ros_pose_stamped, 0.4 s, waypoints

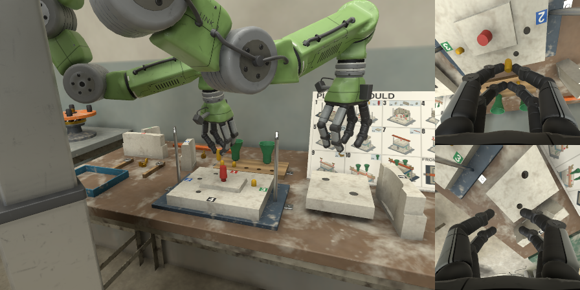R 473 -238 184, 0 0 -100, 98 -18 0, 43, tips 18 -30 147, 18 30 146, -18 29 147, -18 -29 147. L 350 62 130, 20 6 -98, -25 97 1, 10, tips 18 14 147, 18 -12 147, -18 -6 146, -18 6 146. Base. Camera -123 -538 371, 58 76 -29, 79 -61 -4
right_pose: {position: {x: 0.4734, y: -0.2375, z: 0.1836}, orientation: {x: -0.768, y: -0.640, z: 0.000, w: 0.001}}
right_gripper: {position: 0.0431}
right_thumb: {thumb_x: 0.0184, thumb_y: -0.0295, thumb_z: 0.1467}
right_index: {index_x: 0.0184, index_y: 0.0295, index_z: 0.1465}
right_middle: {middle_x: -0.0184, middle_y: 0.0291, middle_z: 0.1466}
right_ring: {ring_x: -0.0184, ring_y: -0.0295, ring_z: 0.1468}
left_pose: {position: {x: 0.3502, y: 0.0625, z: 0.1303}, orientation: {x: -0.124, y: 0.987, z: 0.016, w: 0.101}}
left_gripper: {position: 0.0099}
left_thumb: {thumb_x: 0.0184, thumb_y: 0.0139, thumb_z: 0.1467}
left_index: {index_x: 0.0184, index_y: -0.0120, index_z: 0.1473}
left_middle: {middle_x: -0.0184, middle_y: -0.0065, middle_z: 0.1459}
left_ring: {ring_x: -0.0184, ring_y: 0.0065, ring_z: 0.1459}
base: {forward: 0.0000, left: 0.0000, turn_left: 0.000}

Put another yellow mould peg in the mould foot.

right_pose: {position: {x: 0.4731, y: -0.2374, z: 0.1838}, orientation: {x: -0.768, y: -0.640, z: 0.000, w: 0.000}}
right_gripper: {position: 0.0428}
right_thumb: {thumb_x: 0.0184, thumb_y: -0.0296, thumb_z: 0.1467}
right_index: {index_x: 0.0184, index_y: 0.0296, index_z: 0.1464}
right_middle: {middle_x: -0.0184, middle_y: 0.0292, middle_z: 0.1466}
right_ring: {ring_x: -0.0184, ring_y: -0.0293, ring_z: 0.1467}
left_pose: {position: {x: 0.3278, y: 0.0548, z: 0.1415}, orientation: {x: 0.159, y: 0.982, z: -0.013, w: 0.102}}
left_gripper: {position: 0.0000}
left_thumb: {thumb_x: 0.0184, thumb_y: 0.0079, thumb_z: 0.1446}
left_index: {index_x: 0.0184, index_y: -0.0040, index_z: 0.1443}
left_middle: {middle_x: -0.0184, middle_y: -0.0014, middle_z: 0.1439}
left_ring: {ring_x: -0.0184, ring_y: 0.0014, ring_z: 0.1439}
base: {forward: 0.0001, left: 0.0000, turn_left: 0.000}
